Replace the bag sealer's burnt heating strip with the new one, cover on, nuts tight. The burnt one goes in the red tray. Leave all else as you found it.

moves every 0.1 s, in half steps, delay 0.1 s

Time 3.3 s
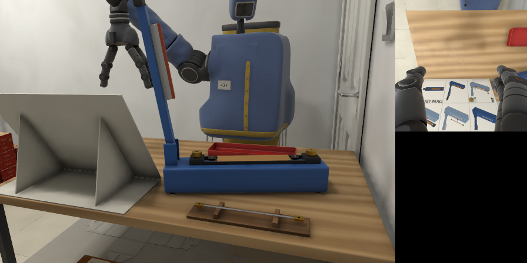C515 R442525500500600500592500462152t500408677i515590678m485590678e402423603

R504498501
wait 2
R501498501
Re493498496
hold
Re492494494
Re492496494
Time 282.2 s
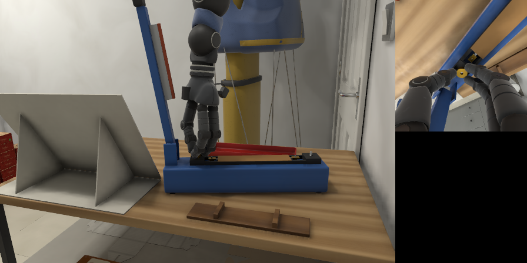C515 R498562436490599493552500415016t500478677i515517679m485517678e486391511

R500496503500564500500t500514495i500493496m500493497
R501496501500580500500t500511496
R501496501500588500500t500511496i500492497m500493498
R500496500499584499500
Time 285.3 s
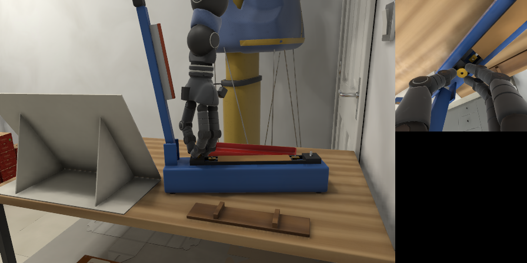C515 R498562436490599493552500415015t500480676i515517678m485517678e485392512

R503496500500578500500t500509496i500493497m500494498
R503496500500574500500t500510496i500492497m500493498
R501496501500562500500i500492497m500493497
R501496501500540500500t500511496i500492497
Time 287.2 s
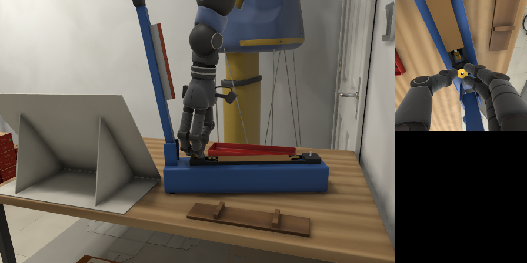C515 R499562436489599505457500410011t500482676i515515677m485517677e484401511

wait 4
Rt500505498i500497499m500496499
Rt500501500i500499500m500499500
Rt500498500i500502500m500502500
Rt500497500i500503500m500503500
Rt500496500i500504500m500504500
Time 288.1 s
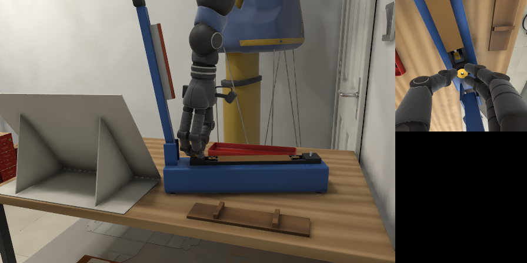C515 R499562436489599505457500410015t500480676i515517678m485518677e484401511

hold
Ri500503500
R499496504t500499500i500503500m500502500
R499496504500488500500t500499500i500503500
R499496504500464500500
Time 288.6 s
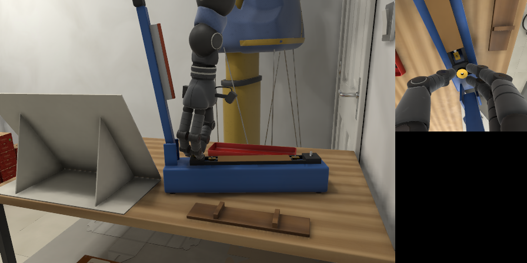C515 R499562436489599505457500410022t500477676i515521678m485522678e484401511

R499496504500452500500t500499500
R499496504500454500500
R500498506500468500500t500504500i500496500m500496500
R500498503499486501500
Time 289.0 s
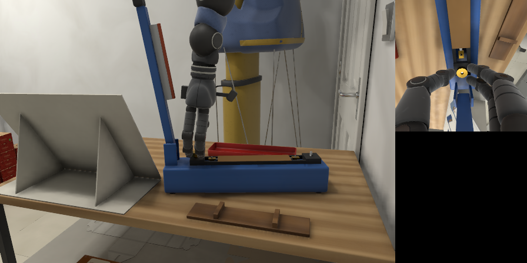C515 R498562436488599502486500401024t500476676i515523678m485523678e484398511

Ri500496500
R501496501500500500500t500504500i500496500m500496500
Rt500499500i500496500m500496500
Ri500495500
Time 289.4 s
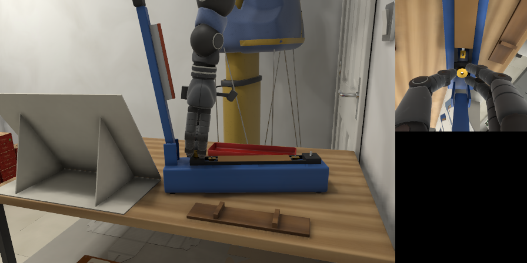C515 R498562436488599501492500400017t500479677i515519678m485519678e485398511

Rt500503499i500499500m500499500
Rt500509497i500496498m500497498
Rt500514495i500493496m500494497
Rt500513495i500492496m500492497
R500496503500508500500i500491497
R500496503500522500500
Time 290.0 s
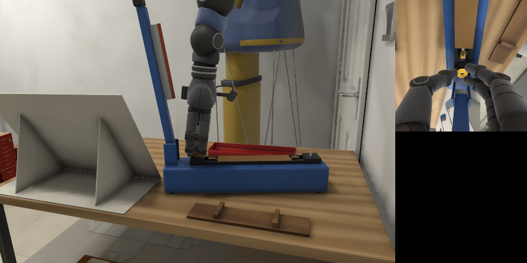C515 R498562436488599501491500400013t500481676i515517677m485516677e485398511

R501496501499532499500
R501496501499536499500t500511496
R500496503500534500500
R500496503500530500500
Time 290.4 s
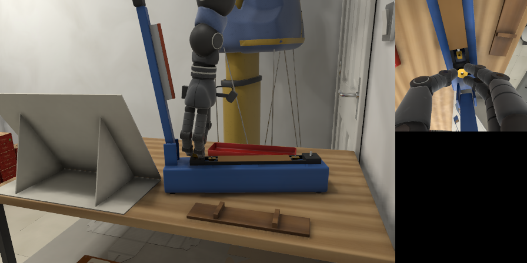C515 R499562436489599503468500405011t500482676i515515677m485516677e484399511

R499498501500520500500
R499498501500510500500
hold
hold
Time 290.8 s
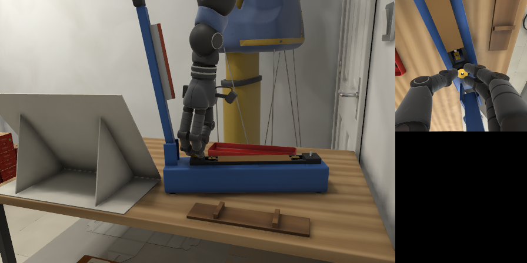C515 R499562436489599505457500410011t500482676i515515677m485517677e484401510

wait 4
Rt500505499i500497499m500496499
Rt500501500i500499500m500499500
Rt500499500i500502500m500502500
Rt500498500i500503500m500503500
Rt500497500i500504500m500504500
Rt500494500i500509500m500507500
Rt500493500i500510500
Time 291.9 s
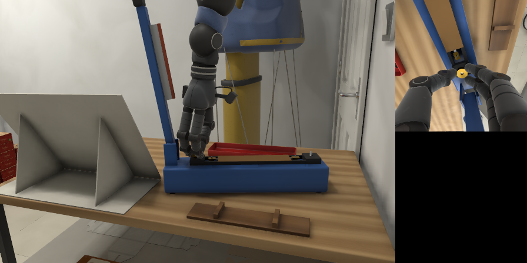C515 R499562436489599505457500410017t500479676i515518677m485519677e484401510

Rt500495500i500506500
Rt500498500
hold
R499490504
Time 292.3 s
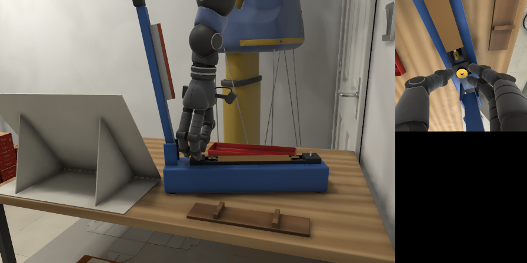C515 R499562436489599505457500410030t500473676i515526678m485525677e484401510

R499482504
R501470504500498500500t500501500
R504460504500494500500t500505498i500497499m500497499
R517458509499480499500t500502499i500499500m500499500
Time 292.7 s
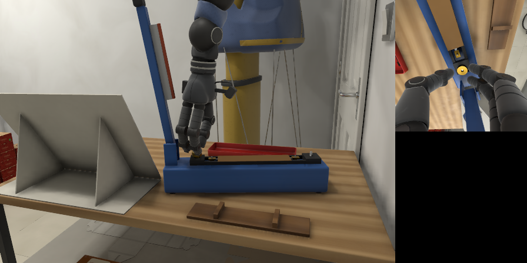C515 R499558436489599505458500409030t500473676i515526678m485525677e484399511

R535466516499460499500t500506498i500496499m500496499
R551476520500440500500t500509498i500493499m500494499
R562488523501424499500t500509497i500493498m500493498
R563494524501414499500t500495502i500503501m500503501
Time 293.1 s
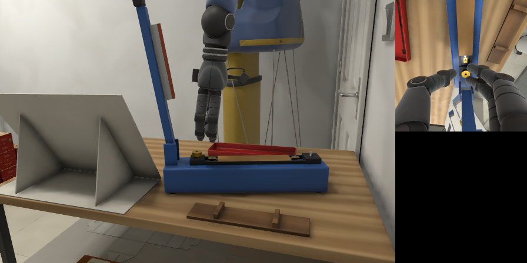C515 R508552439489599500492499400017t500481674i515520677m485520676e483392514

R561498524501412499500
R558500524501412499500m500506502
R556500523503412497500
R554500520503412497500
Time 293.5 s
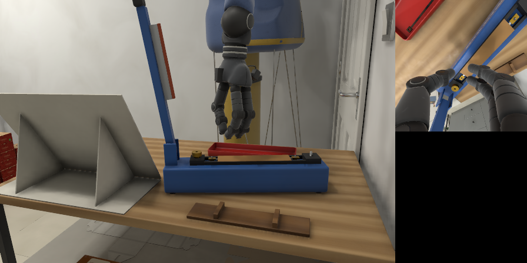C515 R521553443491599494556500417027t500475676i515524678m485524678e485388513

R552498519503412497500
R549498519503412497500
R549498516501412499500
R548498514501412499500
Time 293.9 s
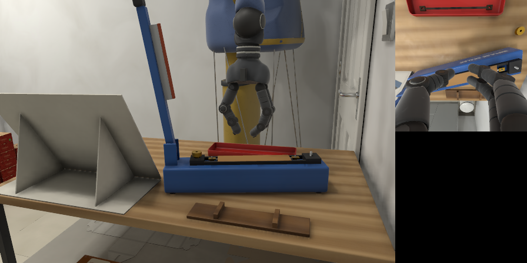C515 R532553447497600492595500470027t500474676i515525678m485524678e487386512

R548498514503412500500
R547498513503412500500
R548498512503412500500
R549498510503412500500
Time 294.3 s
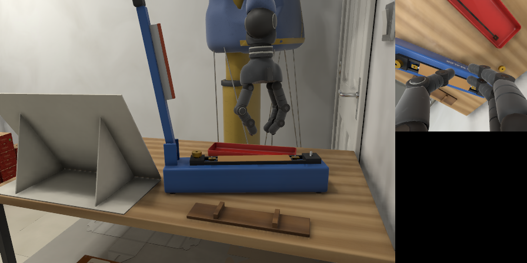C515 R543553449502600494594500535027t500474676i515525678m485524678e490385510

R549498510503412503500
R551500509503412503500
R554504509501412501500
R555506507500412503500
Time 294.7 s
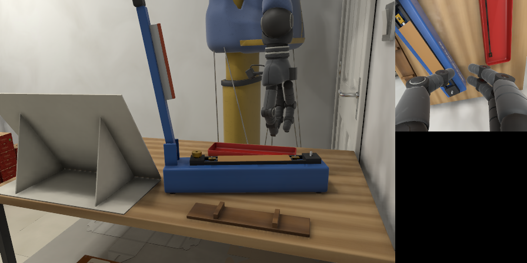C515 R554554451503600498551500586027t500474676i515525678m485524678e494388507

R557508506500412503500
R559510506500412503500e507572479
R561514505500412503500
R562522503500414503500
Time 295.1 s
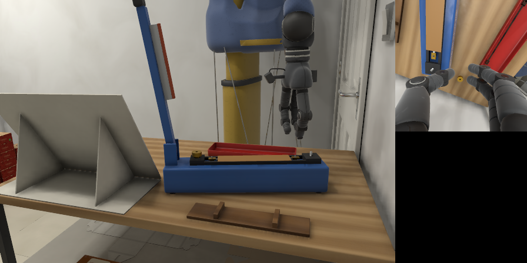C515 R567556452502600500487501599028t500474676i515525678m485524678e496398503

R564528505500416503500
R562534503497422503500
R557544503497432503500
R549550505499444501500
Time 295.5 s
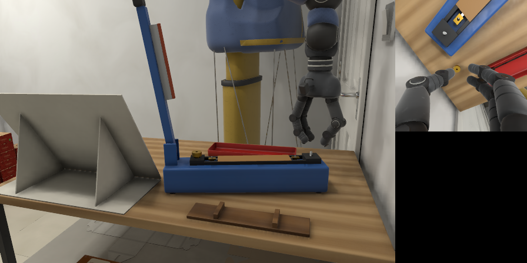C515 R580564451501600500432501573028t500474676i515525678m485524678e497422500

R535544504499464501500
R518532504499482501500
R506516503
hold
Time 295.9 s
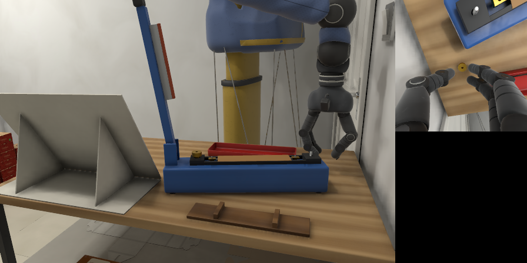C515 R587573452500600500417500555028t500474676i515525678m485524678e499445501

R500496503
hold
hold
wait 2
R499510504
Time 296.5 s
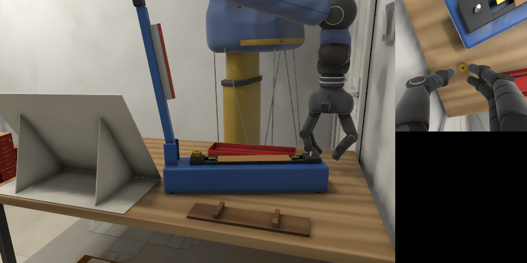C515 R587573452500600500417500555028t500474676i515525678m485524678e499446501

R497524506
R497534506
R499536504
R500530503
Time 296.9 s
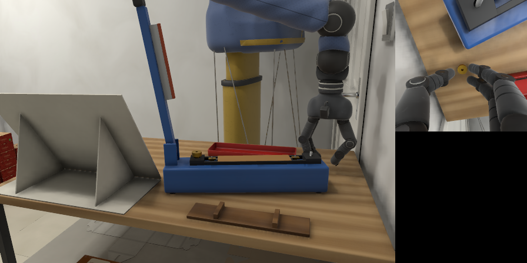C515 R586578452500600500417500555028t500474676i515525678m485524678e499450501

R500516503
R499506504
hold
R500496503
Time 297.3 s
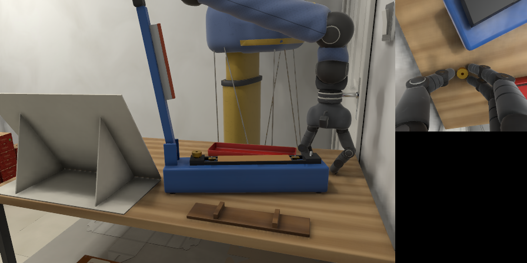C515 R586583452500600500417500555028t500474676i515525678m485524678e500454502

Rt500504500i500497500m500496500
Ri500496500
Rt500504500m500495500
Rt500504500i500496500m500495500
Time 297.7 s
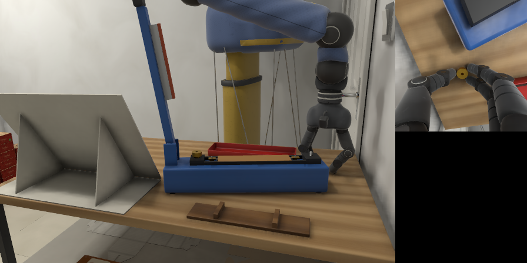C515 R586583452500600500417500555021t500478676i515522678m485521678e500454502

Rt500504500i500496500m500496500
Rt500504500i500496500m500495500
Rt500499500i500496500m500501500
Rt500501500i500501500m500499500
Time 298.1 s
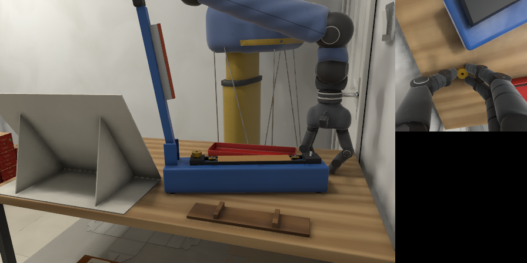C515 R586583452500600500417500555015t500480677i515519678m485518678e500454502

Rt500504499i500499500m500497499
Rt500508497i500497498m500494498
Rt500506498i500496499m500495499
Rm500495498
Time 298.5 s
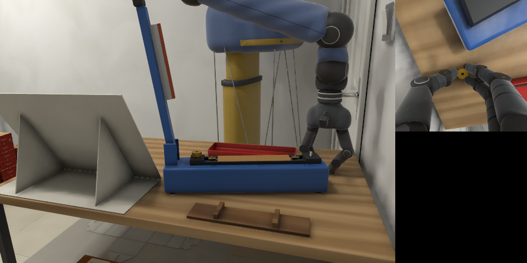C515 R586583452500600500417500555014t500482676i515518678m485518678e500454502

Ri500496499
Rt500505498
Rt500506498
Rm500495498
R500486503
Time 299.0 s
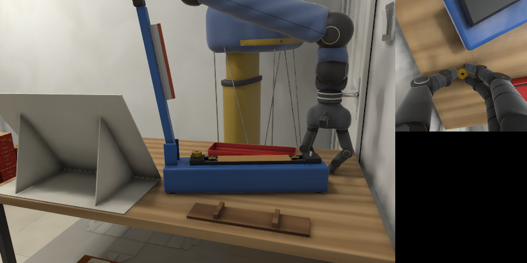C515 R586583452500600500417500555014t500482676i515518678m485518678e500454502

R500474503500498500500i500495498
R496458501500496500500m500494498
R490442501500492500500
R476420498500480500500t500507497
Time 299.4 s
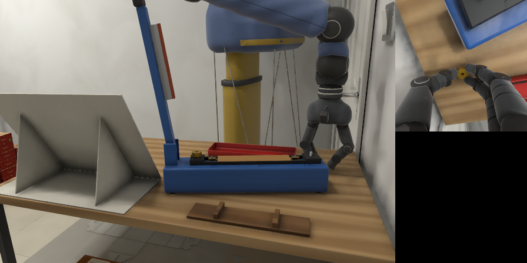C515 R586579452500600500416500554013t500482676i515518678m485518678e499450501

R465408498500468500500
R456408490500454500500
R453418481500440500500t500507498
R456436467501428499500
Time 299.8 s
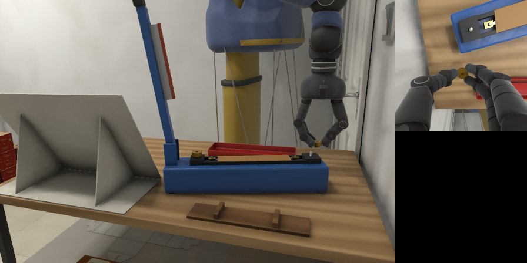C515 R579562451500600499406500533013t500482676i515518678m485518678e497424500

R464456454503422500500
R468472447501424501500
R472482449500430500500
R478490460500446500500
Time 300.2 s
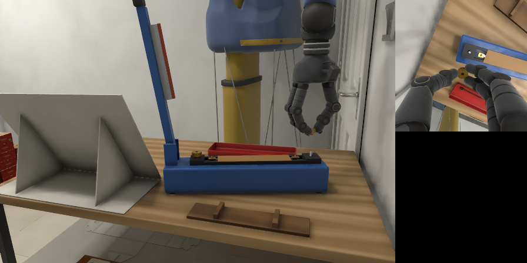C515 R572552441500600500402500478013t500482676i515518678m485517678e498410500

R485500476499466501500
R493502490499484501500
hold
hold
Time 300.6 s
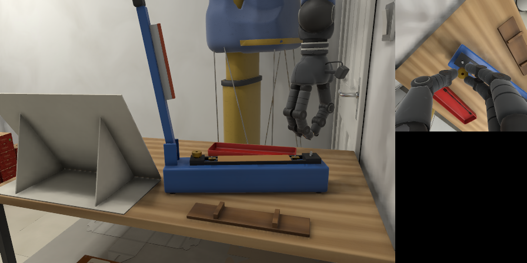C515 R568552434500600500413500451013t500482676i515518678m485517678e498412499

hold
hold
hold
hold
R503504497
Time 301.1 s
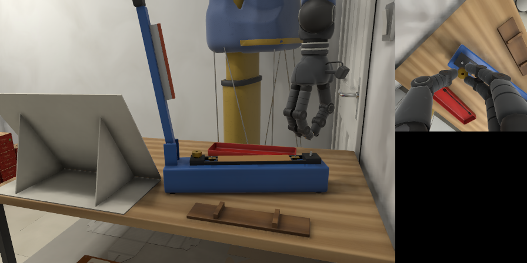C515 R568552434500600500413500451013t500482676i515518678m485517678e498412499

R506514492500502500500
R506526494500504500500
R503530497500506500500
R501526501
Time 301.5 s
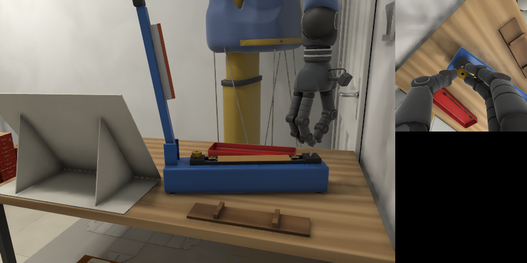C515 R569557432500600500412500453013t500482676i515518678m485517678e497422499

R500516503
R499512504
R499510504
R499506504499506499500
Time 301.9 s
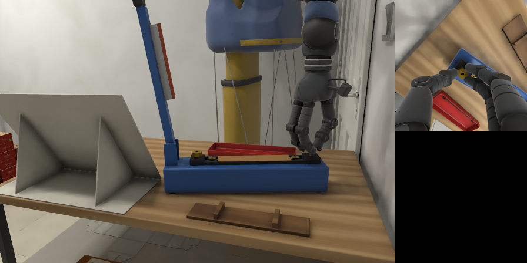C515 R570561432500600500411500454013t500482676i515518678m485518678e497431500

R499500504500518500500
R499498504500544500500
R497498503500572500500
R497498503500588500500
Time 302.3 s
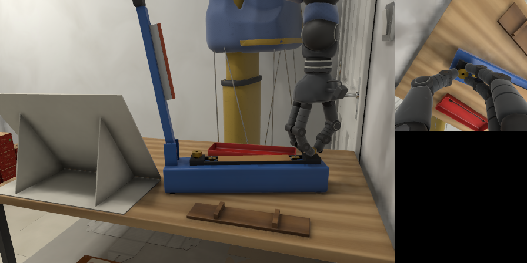C515 R570562431500600500403500476013t500482676i515518677m485518678e497433500

R497498503500594500500e499534504
R497498503499596499500
R497498503497598500500
R496498504500598500500e496544507
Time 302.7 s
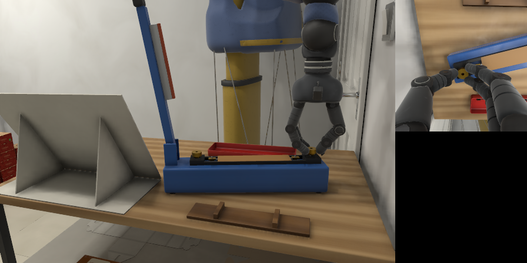C515 R570562431500600500411500545013t500482676i515518677m485517678e496434500

R496498504500596500500
R494498506500596500500
R494498506500598500500
R496498507500598500500
